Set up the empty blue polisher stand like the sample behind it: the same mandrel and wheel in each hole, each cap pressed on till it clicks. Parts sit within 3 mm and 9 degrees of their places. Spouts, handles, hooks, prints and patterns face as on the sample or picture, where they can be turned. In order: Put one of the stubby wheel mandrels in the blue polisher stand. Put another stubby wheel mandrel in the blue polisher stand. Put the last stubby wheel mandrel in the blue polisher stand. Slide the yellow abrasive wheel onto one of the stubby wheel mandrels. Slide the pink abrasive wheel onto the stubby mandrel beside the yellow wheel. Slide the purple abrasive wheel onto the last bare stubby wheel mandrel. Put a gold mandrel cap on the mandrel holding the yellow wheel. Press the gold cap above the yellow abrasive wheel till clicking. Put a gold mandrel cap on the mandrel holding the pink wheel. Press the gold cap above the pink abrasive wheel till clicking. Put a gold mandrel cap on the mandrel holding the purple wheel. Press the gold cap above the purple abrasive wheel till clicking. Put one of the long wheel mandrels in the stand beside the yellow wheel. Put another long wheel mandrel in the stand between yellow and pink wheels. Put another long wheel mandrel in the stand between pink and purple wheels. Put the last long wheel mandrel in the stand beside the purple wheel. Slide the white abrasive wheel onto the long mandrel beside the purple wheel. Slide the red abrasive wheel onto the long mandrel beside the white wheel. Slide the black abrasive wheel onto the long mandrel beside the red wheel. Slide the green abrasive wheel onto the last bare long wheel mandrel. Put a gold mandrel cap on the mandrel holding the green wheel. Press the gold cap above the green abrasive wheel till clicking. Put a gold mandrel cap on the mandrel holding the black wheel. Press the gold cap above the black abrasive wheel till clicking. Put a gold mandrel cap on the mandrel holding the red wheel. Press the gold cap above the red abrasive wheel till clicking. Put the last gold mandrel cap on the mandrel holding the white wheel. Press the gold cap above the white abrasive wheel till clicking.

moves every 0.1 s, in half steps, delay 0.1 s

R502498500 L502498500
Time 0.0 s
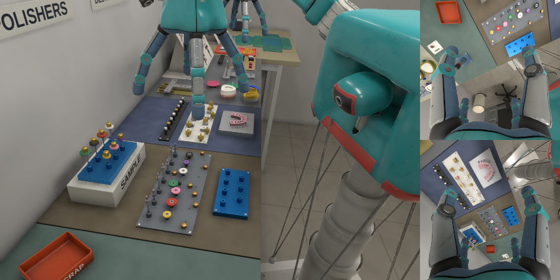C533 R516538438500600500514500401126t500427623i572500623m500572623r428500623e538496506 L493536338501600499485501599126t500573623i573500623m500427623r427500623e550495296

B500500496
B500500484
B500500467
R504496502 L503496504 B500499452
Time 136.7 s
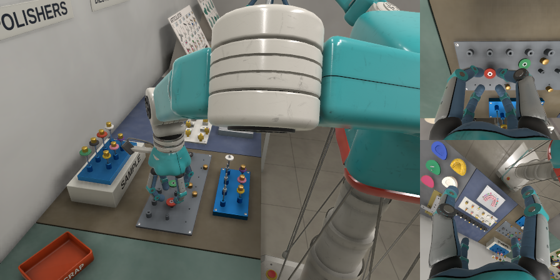C533 R539538468500600500474500403126t500427623i572500623m500572623r428500623e587496522 L480608360500600500441501581033t500523623i523500623m500477623r477500623e510518304

hold
hold
L502510498
L502522498
L502524500
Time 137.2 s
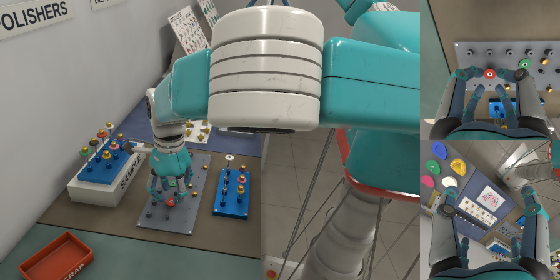C533 R540538468500600500474500403126t500427623i572500623m500572623r428500623e586496522 L481609360500600499441500581033t500523623i523500623m500477623r477500623e510519305

L502520500
L502514500
L500508498t500496500i495500500m500504500r504500500
Lt500495500m500505500r505500500
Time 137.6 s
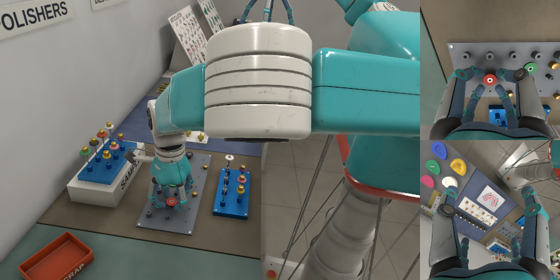C533 R539538468500600500474500403126t500427623i572500623m500572623r428500623e586496522 L481614360500600499441501581033t500523623i523500623m500477623r477500623e509522306

L502496500t500495500i494500500m500505500
Lt500495500i494500500m500505500r505500500
Lt500495500i494500500m500505500r505500500
Lt500499500i499500499m500501500r505500500
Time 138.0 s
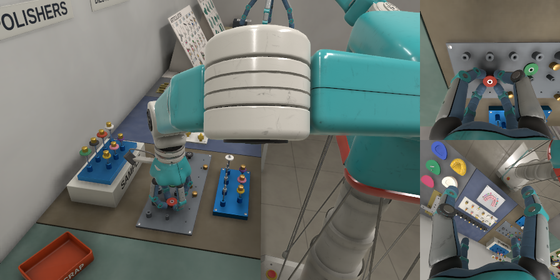C533 R539538468500600500474500403126t500427623i572500623m500572623r428500623e586496522 L481615360500600499441500581023t500518623i518500624m500481623r481500623e509522306

Lt500497498i494500497m500505498r504500498
L502496498t500496497i492500495m500507496r506500496
L500488498t500496498i493500497m500506497r505500497
L502478500
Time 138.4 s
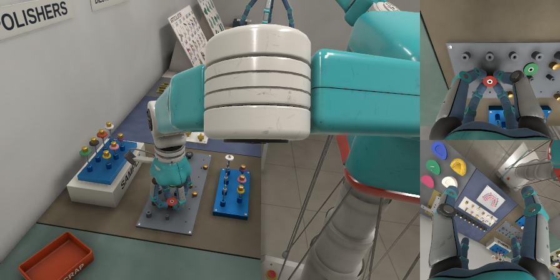C533 R539538468500600500474500403126t500427623i572500623m500572623r428500623e586496522 L481615360500600500441500581021t500517623i517500623m500483623r483500623e509522306

L502462500m500504498
L504446500
L513424508
L527414513
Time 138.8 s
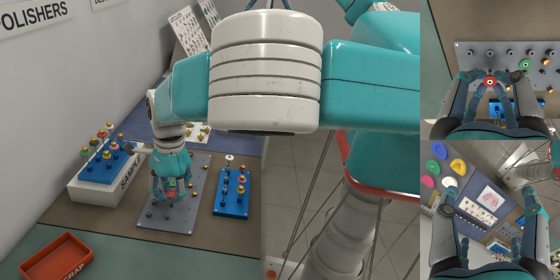C533 R539538468500600500474500403126t500427623i572500623m500572623r428500623e586496522 L481607360500600500441500581021t500517623i517500623m500483623r483500623e510518304

L553430528
L577458543
L590480553500500500500e500470530
L592494553
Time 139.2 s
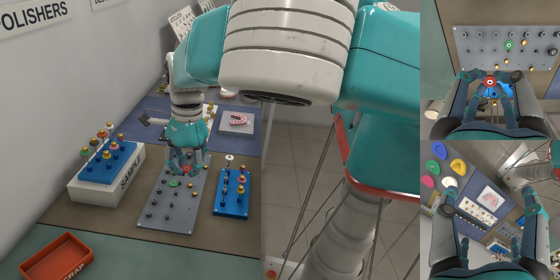C533 R540538468500600500474500403126t500427623i572500623m500572623r428500623e586496522 L491593366500600500441500581021t500517623i517500623m500483623r483500623e513510304

L585502548
L572506539
L549510528
L528512515
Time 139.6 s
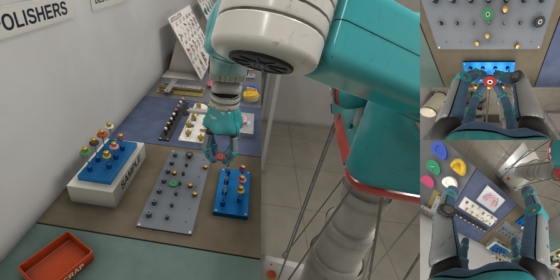C533 R540538468500600500474500403126t500427623i572500623m500572623r428500623e586496522 L509594377499600499441500581021t500517623i517500623m500483623r483500623e511506313

L513508506
hold
hold
hold
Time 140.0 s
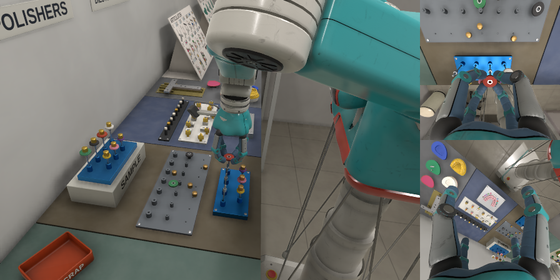C533 R539538468500600500474500403126t500427623i572500623m500572623r428500623e586496522 L512596379500600500441500581021t500517623i517500623m500483623r483500623e511507315

hold
L500500500
L500506502
L500508502
L500508500
L502508498
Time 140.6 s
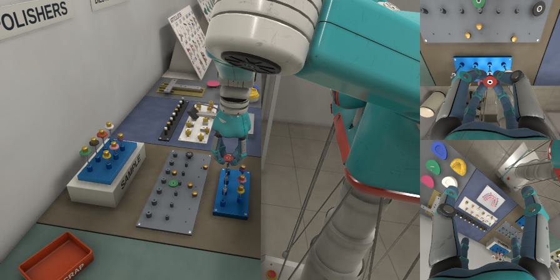C533 R539538468500600500474500403126t500427623i572500623m500572623r428500623e587496522 L512597379500600500441500581021t500517623i517500623m500483623r483500623e510508316

L502508498
L502508500
L500510500
L500510498
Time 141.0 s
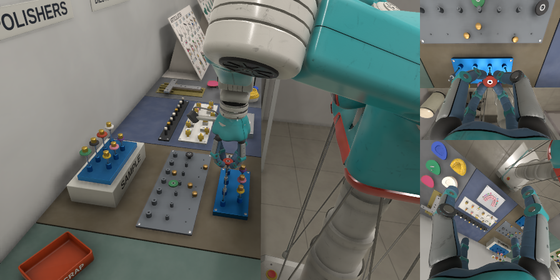C533 R540538468500600500474500403126t500427623i572500623m500572623r428500623e587496522 L512599379500600500441500581021t500517623i517500623m500483623r483500623e510509316

L502508498
L502508500
L504508500
L504504498
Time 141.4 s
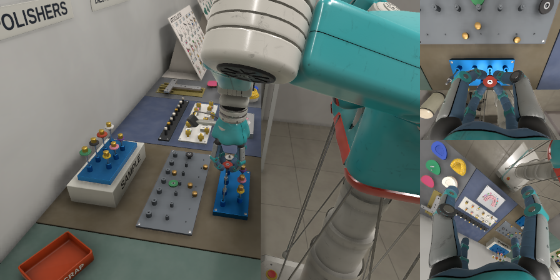C533 R539538468500600500474500403126t500427623i572500623m500572623r428500623e587496522 L512602379500600500441500581021t500517623i517500623m500483623r483500623e509511317

Li495501499m500504499
hold
hold
L500498500t500498499i496500499m500503499r503500499
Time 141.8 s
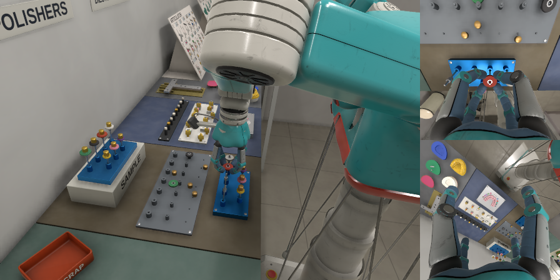C533 R539538468500600500474500403126t500427623i572500623m500572623r428500623e587496522 L513603379500600500441500581021t500517623i517500624m500483623r483500623e509511317

L500500500t500499500i499500500m500501500r501500500
Lt500501500i501500500m500499500r499500500
Lt500503500i503500500m500497500r497500500
Lt500504500i504500500m500496500r496500500
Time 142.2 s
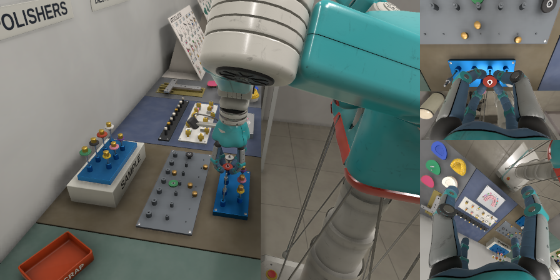C533 R540538468500600500474500403126t500427623i572500623m500572623r428500623e586496522 L512603379500600500441500581022t500518623i518500624m500482623r482500623e509511317

Li503500500
Li503500499
hold
Li501500499
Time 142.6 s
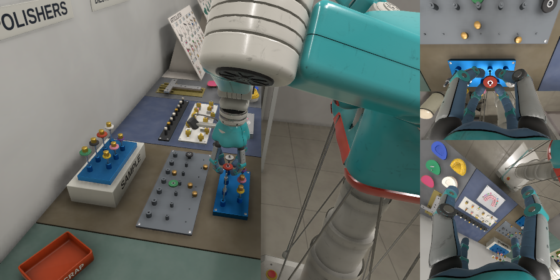C533 R539538468500600500474500403126t500427623i572500623m500572623r428500623e587496522 L512603379500600500441500581029t500521623i521500624m500479623r479500623e509512317

L502492500
L502486500
L502478498
L500470502i499500500e506480499
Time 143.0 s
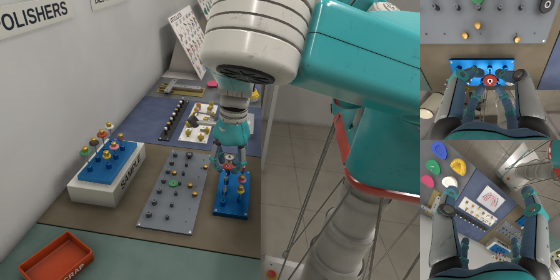C533 R539538468500600500474500403126t500427623i572500623m500572623r428500623e586496522 L512602379500600500441500581030t500521623i522500623m500478623r478500623e509511317

L488468515e505482509
L474474531e499494522
L456484549e493508539
L444490564e492514553
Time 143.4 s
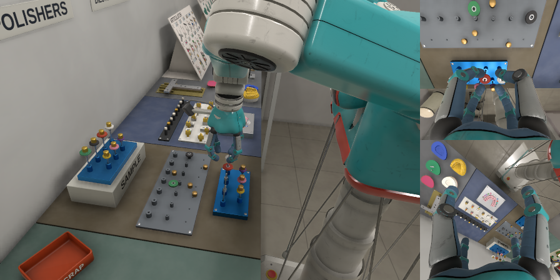C533 R540538468500600500474500403126t500427623i572500623m500572623r428500623e587496522 L508596384500600500441500581030t500521623i521500623m500478623r478500623e510508319

L439496569
L439500571
L442514568
L449530558
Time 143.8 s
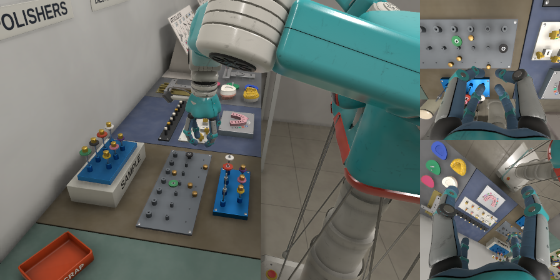C533 R539538468500600500474500403126t500427623i572500623m500572623r428500623e587496522 L495596399500600499441501581030t500521623i521500623m500478623r478500623e508513332

L463542540
L480548520
L493540507
L500524502
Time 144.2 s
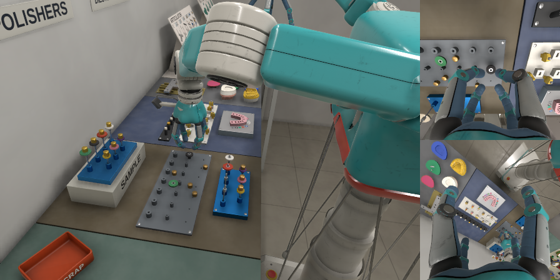C533 R539538468500600500474500403126t500427623i572500623m500572623r428500623e587496522 L488606406500600499441501581030t500521623i521500623m500478623r478500623e507523342

L500510500
hold
hold
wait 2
L502508500
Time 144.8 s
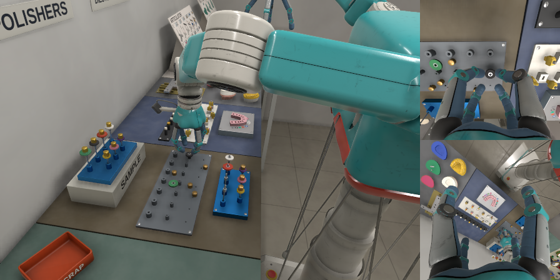C533 R539538468500600500474500403126t500427623i572500623m500572623r428500623e587496522 L487609407500600500441500581030t500521623i521500623m500478623r478500623e507525343

L504520500
L504524500
L502520500
L500514498
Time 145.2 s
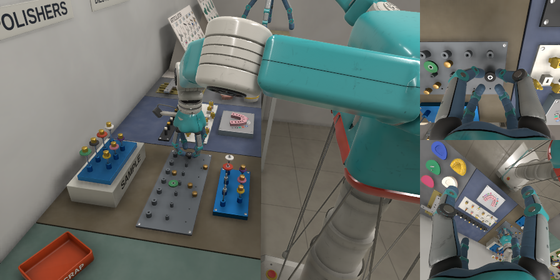C533 R539538468500600500474500403126t500427623i572500623m500572623r428500623e587496522 L488613407500600500441500581030t500521623i521500623m500478623r478500623e507527344

L500508498t500495500i496500500m500505500r504500500
Li495500500m500506500r505500500
L502496500t500494500i495500500r505500500
Lt500494500i495500500m500506500r505500500
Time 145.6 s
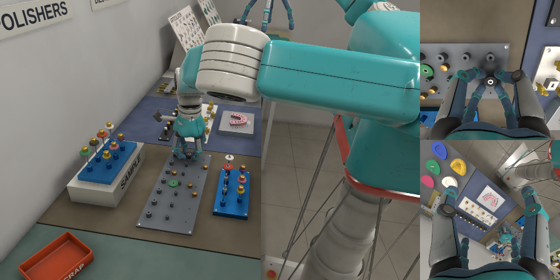C533 R539538468500600500474500403126t500427623i572500623m500572623r428500623e587496522 L488615407500600500441500581024t500518623i519500623m500481624r481500623e507529344

Lt500496500i495500500m500506500r505500500
Lt500500499i499500500m500501499r503500500
Lt500495497i494500497m500507496r506500497
L502496500t500494496i493500496m500508495r507500496
